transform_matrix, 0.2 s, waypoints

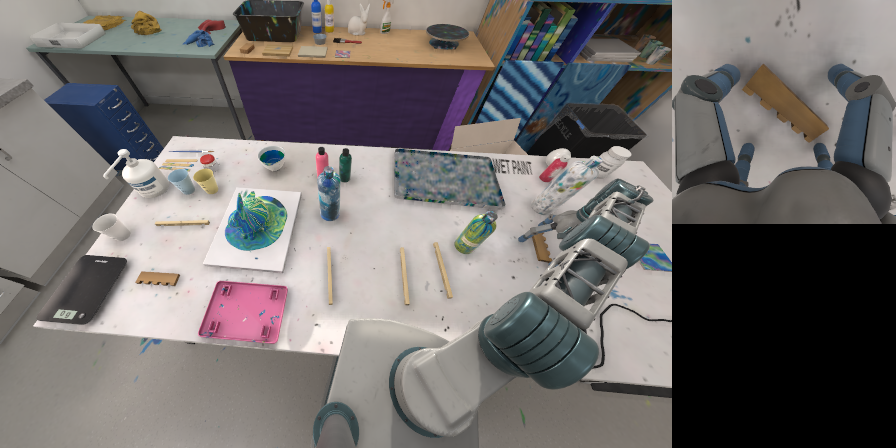R 633 -418 24, 0 0 -100, 100 5 0, 146, tips 0 -83 158, 83 0 158, 0 82 157, -82 0 157. Base. Head 17 56. Camera 8 184 776, 53 16 -83, 29 -96 0
matrix: -0.053 0.999 0.001 0.633 0.999 0.053 0.003 -0.418 0.003 0.001 -1.000 0.024; gripper: 0.146; thumb: 0.000 -0.083 0.158; index: 0.083 0.000 0.158; middle: 0.000 0.082 0.157; ring: -0.082 0.000 0.157
base: 0.000 0.000 0.000
head: 0.296 0.978

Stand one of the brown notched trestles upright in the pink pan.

matrix: -0.057 0.998 0.009 0.634 0.998 0.057 -0.005 -0.419 -0.005 0.008 -1.000 0.013; index: 0.082 0.000 0.157
